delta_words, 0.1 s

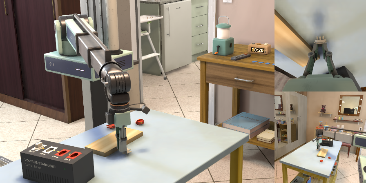R -80 653 1453, 0 100 0, 36 0 -93, 13. Base. Camera 686, -1 30 95, 100 4 0

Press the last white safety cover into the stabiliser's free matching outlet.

R right 10 away 3 tipaway 0 B500500500
